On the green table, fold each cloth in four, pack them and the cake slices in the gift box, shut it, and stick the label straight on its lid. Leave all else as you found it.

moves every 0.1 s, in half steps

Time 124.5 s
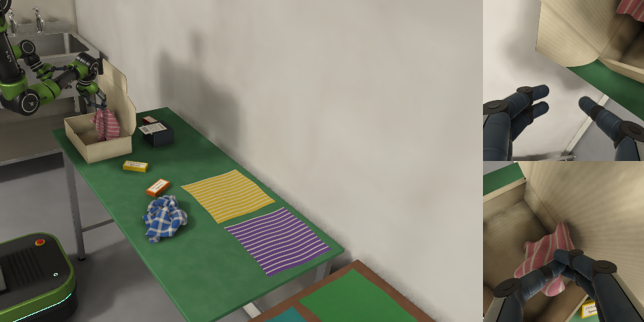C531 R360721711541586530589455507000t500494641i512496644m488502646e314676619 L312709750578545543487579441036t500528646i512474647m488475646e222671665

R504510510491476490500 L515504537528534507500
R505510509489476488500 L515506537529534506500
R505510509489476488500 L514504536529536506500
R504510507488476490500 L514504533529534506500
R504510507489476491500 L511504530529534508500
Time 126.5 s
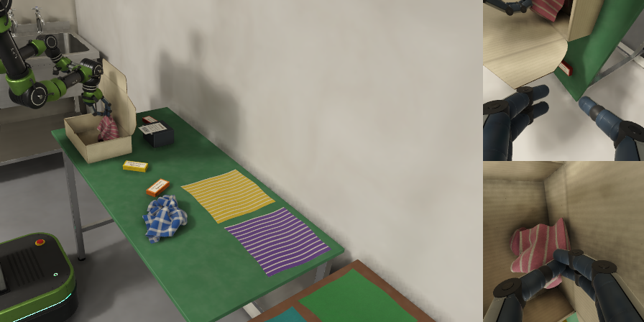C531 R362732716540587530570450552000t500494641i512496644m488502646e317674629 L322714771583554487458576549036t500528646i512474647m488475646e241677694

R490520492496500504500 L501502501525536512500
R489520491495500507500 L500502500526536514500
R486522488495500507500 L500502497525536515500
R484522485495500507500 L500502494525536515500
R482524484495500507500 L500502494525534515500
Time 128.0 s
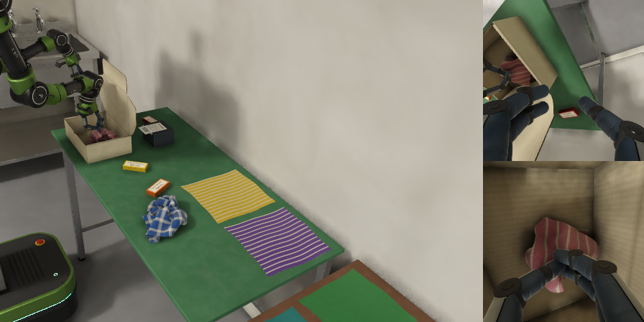C531 R352748708526595518576469556000t500494641i512496644m488502646e318674630 L319717767539589476501526597036t500528646i512474647m488475646e244677697

R485524487494500508500 L490502474525534521500
R485522487495500510500t500519489 L490502474525534521500
R486522488495500510500 L489502470523534522500
R486520488494500508500 L487502468523532522500
R486520488492500510500 L487502465523532522500
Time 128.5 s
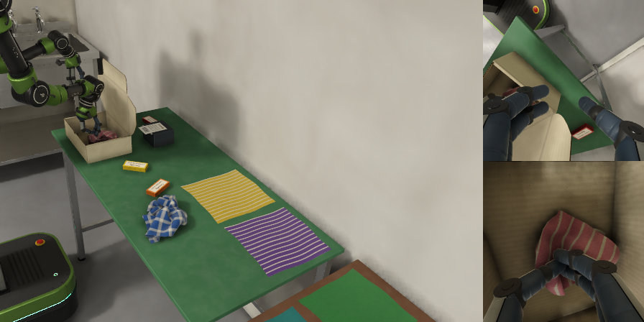C531 R349754706519597514578476558000t500494641i512496644m488502646e318673631 L317718761518597485523510597036t500528646i512474647m488475646e241677694

R486520488492500510500 L486504464523532522500
R488518490494500508500 L485504463522532521500
R489516491495500507500 L486504467519528518500
R490512492497500506500 L488502473515522513500
L492500483
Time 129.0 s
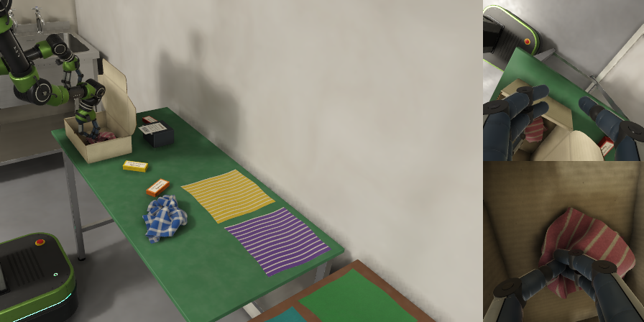C531 R346758704514599510579483558000t500494641i512496644m488502646e320672634 L314719755502600498542501591036t500528646i512474647m488475646e236677690

L495500491504506504500
hold
hold
hold
Ri500486491m500480489
Rt500511494i500495495m500490493
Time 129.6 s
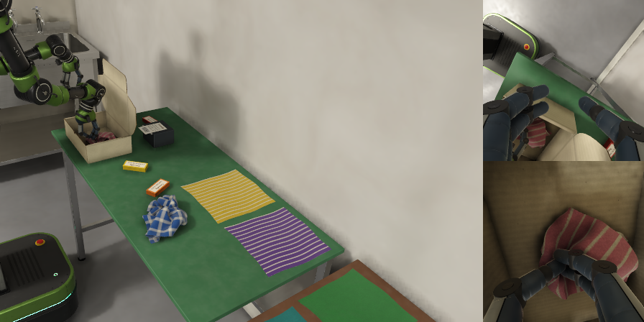C531 R346758704513599509579484559000t500494641i512496644m488502646e320672634 L313719754500600500545500590036t500528646i512474647m488475646e235677690

R499498499499500501500t500494501i500513501m500507499
R500498500t500482504i500519502m500519500
Rt500479505i500523503m500521501
Ri500518502m500517501
R500498497t500493501i500511501m500508501
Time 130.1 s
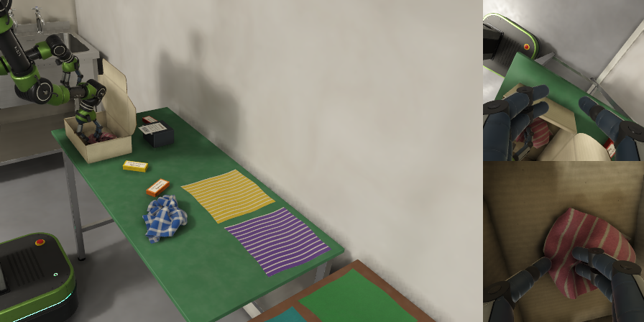C531 R346758704512599509580485559030t500475645i512521646m488523646e320672635 L313719754500600500544500590036t500528646i512474647m488475646e235677690

R500498497t500498500
R500498497500498500500
hold
hold
R500498500499500501500t500501500
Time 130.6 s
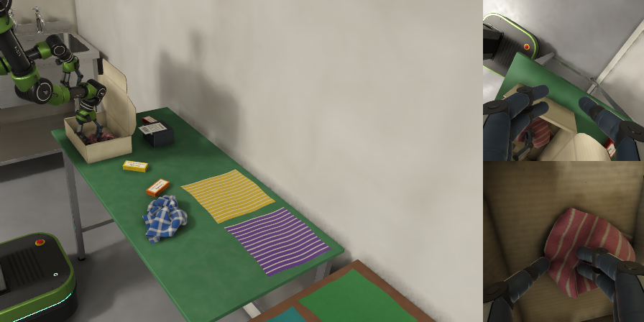C531 R346758704512599509579485559033t500474645i512524646m488524647e320672635 L313719754500600500544500590036t500528646i512474647m488475646e235677690

hold
hold
hold
R500498497
R500498497501500501500
hold
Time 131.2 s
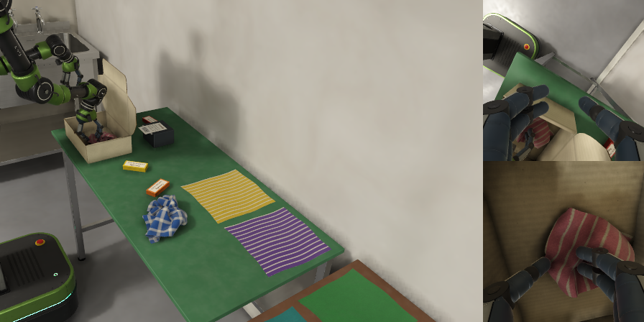C531 R347758704511599508579486559032t500475645i512524646m488524647e321672635 L313719754500600500544500590036t500528646i512474647m488475646e235677690

hold
hold
R500482500503500494500t500498500i500502500m500502500
R501464501508500488500
R504438502514498479500t500498500i500502500
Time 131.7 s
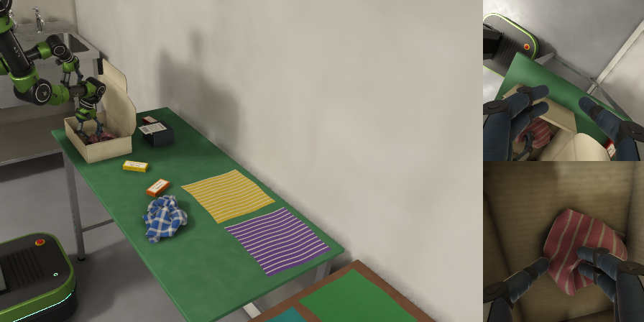C531 R347755704513599510579483559034t500474645i512525646m488525647e320672633 L313719754500600500544500590036t500528646i512474647m488475646e235677690

R507420502518494473500
R512408495517486468500
R519408488516480467500
R525418483513472469500
R528432480513468472500
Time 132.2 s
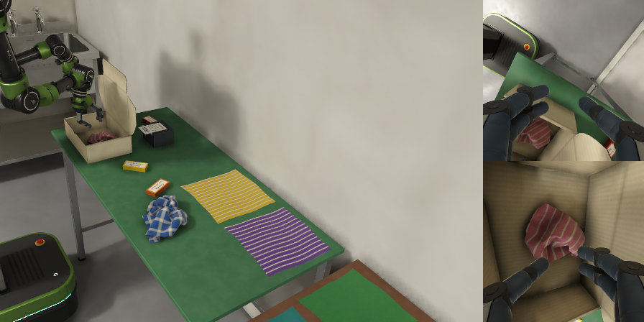C531 R351736703533591526564459565036t500473645i512526646m488526647e313676621 L313719754500600500544500590036t500528646i512474647m488475646e235677690

R528452483512462481500
R525468486513460488500
R522480488514456495500
R522484488514456498500
R522486488513454496500
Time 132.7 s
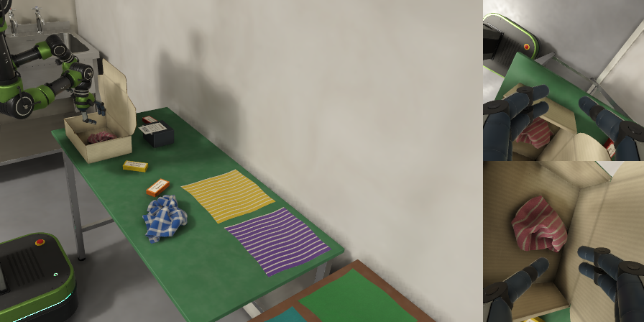C531 R356730701528585544539448576036t500473645i512526646m488526647e310677613 L313719754500600500544500590036t500528646i512474647m488475646e235677690

R520486490513454496500
R519488488513454496500
R517490489513454496500 L499498499
R517490489512454495500
R515490489510454493500
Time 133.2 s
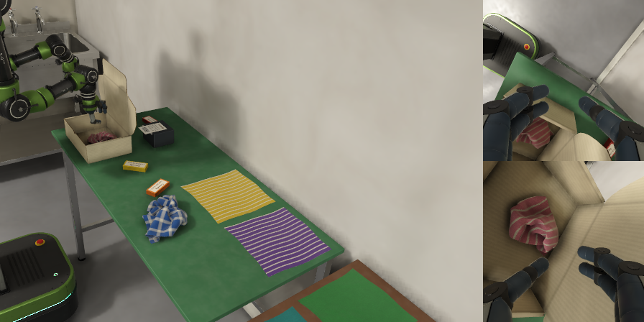C531 R360727700512580559511440579036t500473645i512526646m488526647e309677608 L313719754500600500544500590036t500528646i512474647m488475646e235677690

R513490491509454492500
R513490491508456490500
R513490491508456490500
R513492491509454489500
R510492491509454489500
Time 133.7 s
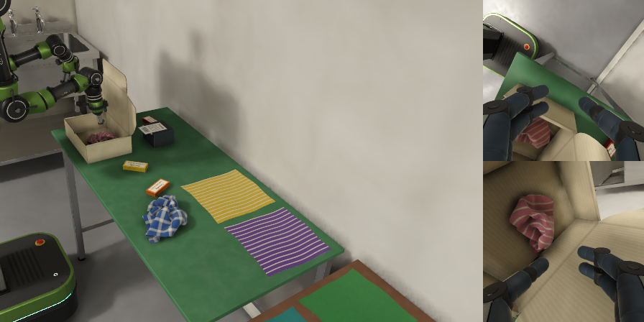C531 R363726698496576565480435574036t500473645i512526646m488526647e309677607 L313719754500600500544500590036t500528646i512474647m488475646e235677690

R509494492508454488500
R508496490505454487500
R506496492503454486500
R506498492503456486500
R505498493502456485500
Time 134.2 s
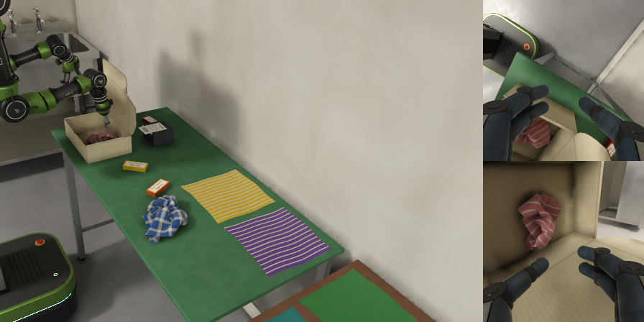C531 R364725697481574564452436560036t500473645i512526646m488526647e309677607 L313719754500600500544500590036t500528646i512474647m488475646e235677690

R503498492502456485500
R503498492501456483500
R503498492501456483500
R502498493501456483500
R502498493501456483500
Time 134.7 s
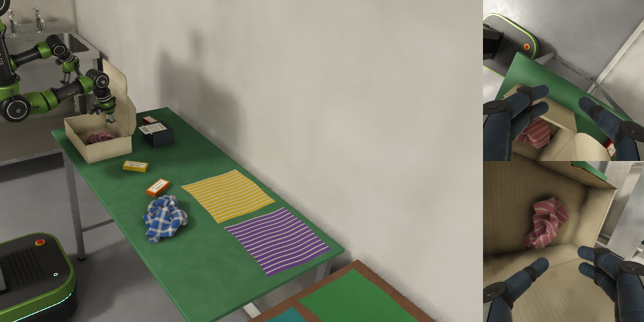C531 R365725695470577556428443539036t500473645i512526646m488526647e310677608 L313719754500600500544500590036t500528646i512474647m488475646e235677690

R499498493499456482500
R499500493498456480500
R497500494497458479500
R496502493497458479500
R495502494497458479500
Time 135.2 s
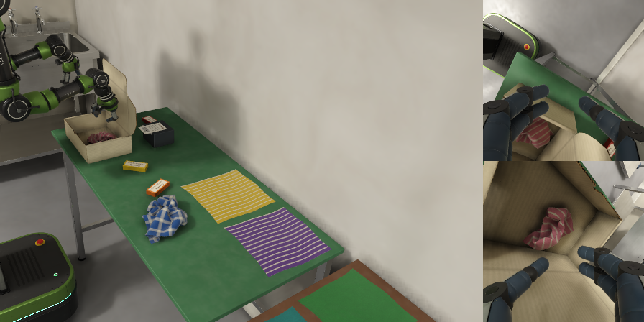C531 R365725694465583544412455514036t500473645i512526646m488526647e310677609 L313719754500600500544500590036t500528646i512474647m488475646e235677690

R493504493497458479500
R493504493495458477500
R490506492495460477500
R490506492495460477500
R489506494494460476500
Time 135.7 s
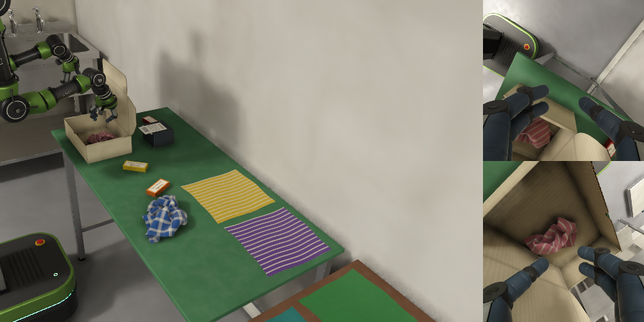C531 R363727692468590531405470487036t500473645i512526646m488526647e309677607 L313719754500600500544500590036t500528646i512474647m488475646e235677690

R489506494493460474500
R486506494491462473500
R486508494491462473500
R485510492491462473500
R485510492490462474500
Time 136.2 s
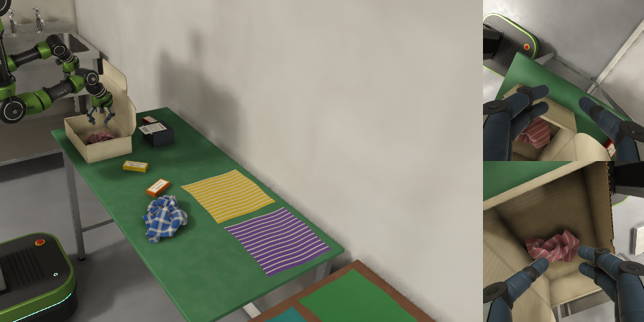C531 R361729691480596517409487461036t500473645i512526646m488526647e307677605 L313719754500600500544500590036t500528646i512474647m488475646e235677690

R485510492488462473500
R483510494491464473500
R485510492493470477500
R486508494495476483500
R493504495496486490500
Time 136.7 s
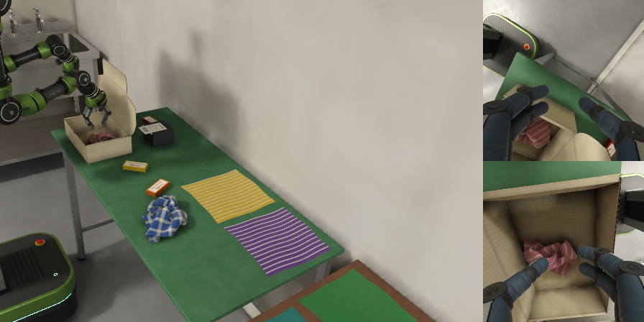C531 R359731690493600507419499442036t500473645i512526646m488526647e304677601 L313719754500600500544500590036t500528646i512474647m488475646e235677690

R494502497497492494500
hold
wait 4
R497500500
hold
hold
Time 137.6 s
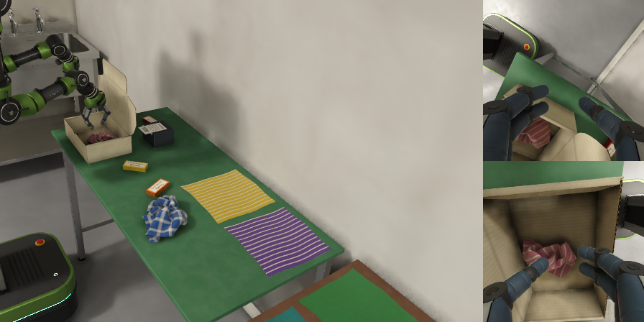C531 R358731690495600506420500440036t500473645i512526646m488526647e304677600 L313719754500600500544500590036t500528646i512474647m488475646e235677690

R499498499
hold
hold
L508500488500502500500
R497498500501502501500 L517502474499506499500
R496500501 L529506457497510497500
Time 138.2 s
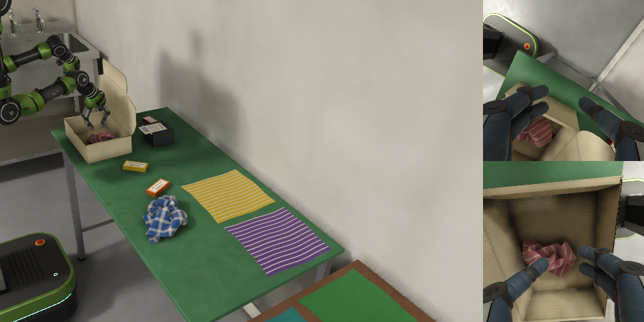C531 R358731690495600507420500440036t500473645i512526646m488526647e304677600 L315719752500600500546500589036t500528646i512474647m488475646e235677690

R494500503501504501500 L539508445497514497500
R494500503 L544510438497518494500
R496500504501504499500 L547510436497518494500
R494500505503504500500 L547514436495520494500
R494502505503504500500 L547514436495520494500
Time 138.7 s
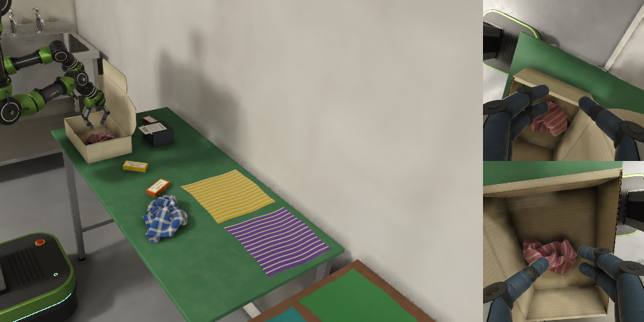C531 R357732691495600508418500443036t500473645i512526646m488526647e304677600 L325722739503600497557500582036t500528646i512474647m488475646e234677691

R494502505501506501500 L547518436495522494500
R493504507 L547520436496524493500
R493504507500506500500 L545524437495526494500
R491506508 L544530438495526494500
R490512512501504501500 L541536441496524496500
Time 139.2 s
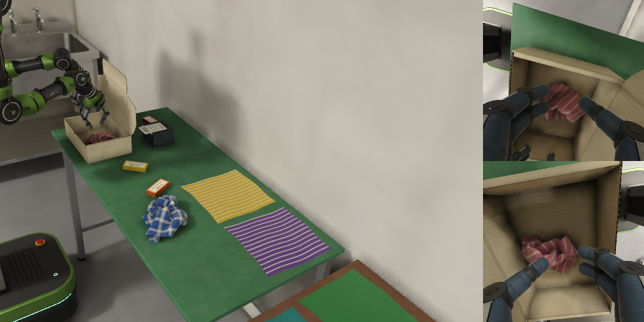C531 R356733692494599509416500446036t500473645i512526646m488526647e305677601 L334726727506600494570500572036t500528646i512474647m488475646e236677693

R487516515 L536544445497520497500
R488524516 L533552451499518499500
R489532515 L527560459499518499500
R492544510 L518568473500514497500
R494554505 L508574485501510499500
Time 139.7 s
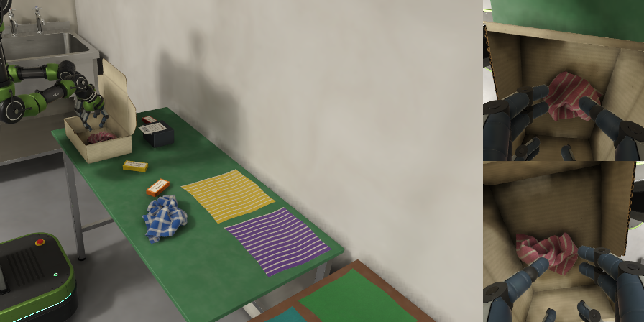C531 R354740696494599509416499446036t500473645i512526646m488526647e306677603 L341740717506599492579500561036t500528646i512474647m488475646e239677694

R496564501 L502576493
R496570498 L499574499
R497564497 L499562499
R499552499 L497546500499500499500
R500530500 L499526499
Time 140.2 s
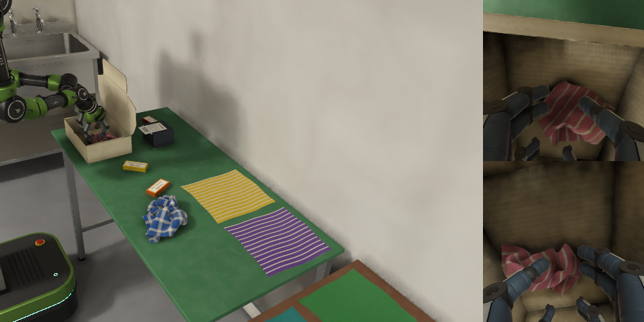C531 R354752696494599509416499446036t500473645i512526646m488526647e307677605 L342752717506600492580500560036t500528646i512474647m488475646e242677694

hold
L499502499
hold
hold
R497508497 L499508499
R497518497 L499516499
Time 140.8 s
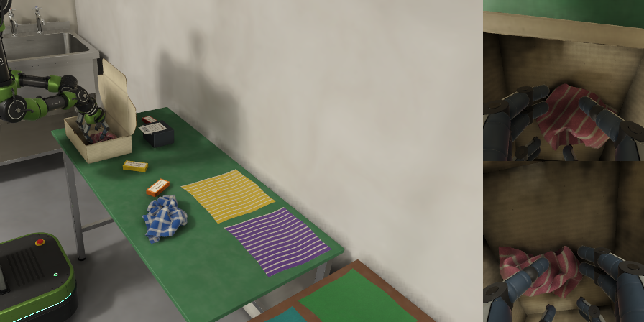C531 R354754696494599509416500446036t500473645i512526646m488526647e307677605 L342755717506599492580500560036t500528646i512474647m488475646e242677694

R499526499500500497500 L500524497
R499528499 L500524497
R500528497 L500526497
R499526496500498500500 L499524496
R499518496 L499516496
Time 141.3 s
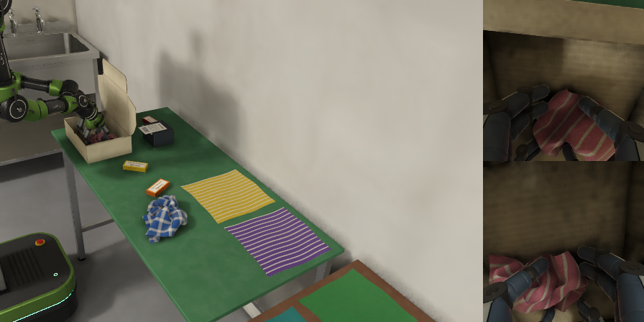C531 R354760695495599509416500446036t500473645i512526646m488526647e308677606 L342760716506599492580500560036t500528646i512474647m488475646e244677695

L499508499
hold
hold
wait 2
R497500500 L499500499
R497502500 L499502499
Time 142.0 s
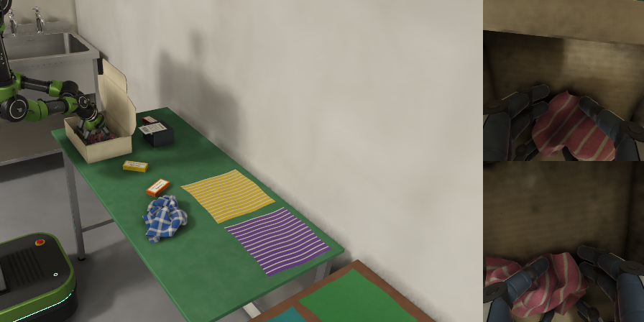C531 R354761695494599509416500446036t500473645i512526646m488526647e308677607 L342761716506599492580500560036t500528646i512474647m488475646e244677695

R499504501 L500504497
R500504500 L500504497
R500504500 L499504499
R499506499 L499504499
R499504499
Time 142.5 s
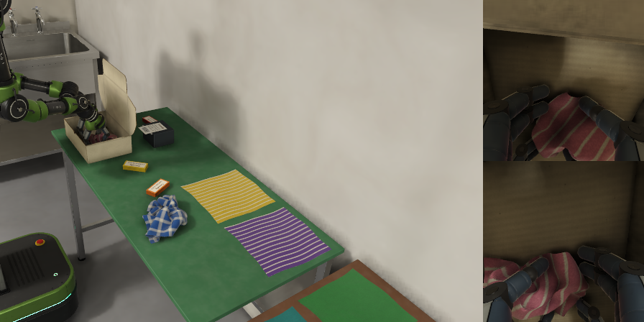C531 R354762695494599509416500446036t500473645i512526646m488526647e308677607 L342762716506599492580500560036t500528646i512474647m488475646e244677695

L500504500
hold
Ri500501501
hold
L499504499
Ri500501502
hold
Rt500505500i500496501m500495500 Lt500495500i500505500m500504500
Ri500495500
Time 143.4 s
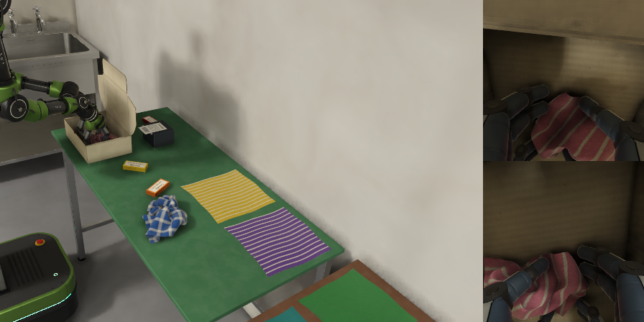C531 R354762695494599509416500446035t500474645i512526647m488526647e308677607 L342762716506599492580500560035t500527646i512474646m488475646e245677695

R499502499m500495500 Lt500495500m500504500
Rt500504500i500495500m500495500 Lt500495500m500504500
Rt500504500i500495500m500495500 Lt500495500i500505500m500504500
Rt500504500i500495500m500495500 Lt500495500i500500501m500504500
Rt500504500i500495500m500494500 Lt500495500m500504500
